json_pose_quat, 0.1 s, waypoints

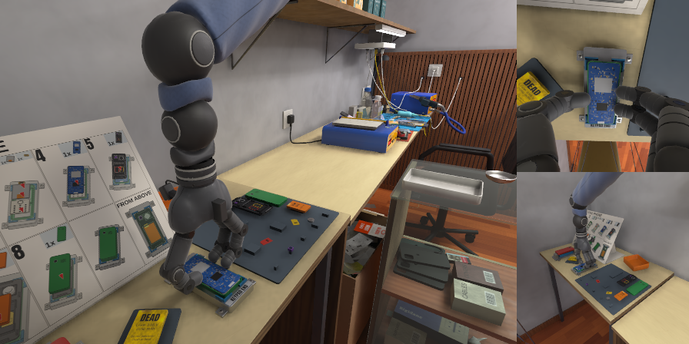R 569 186 803, 0 -2 -100, 22 -98 2, 37, tips 0 -30 158, 15 29 160, -15 29 160. Camera 208 387 1150, 69 -62 -37, -67 -74 -2
{"arm": {"position": [0.569, 0.186, 0.803], "rotation": [0.010, 0.994, 0.110, -0.002], "gripper": 0.037, "thumb": [0.000, -0.030, 0.158], "index": [0.015, 0.029, 0.160], "middle": [-0.015, 0.029, 0.160]}}

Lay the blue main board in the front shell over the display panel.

{"arm": {"position": [0.567, 0.185, 0.803], "rotation": [0.006, 0.993, 0.115, -0.001], "gripper": 0.042, "thumb": [0.000, -0.033, 0.159], "index": [0.015, 0.031, 0.160], "middle": [-0.015, 0.031, 0.160]}}
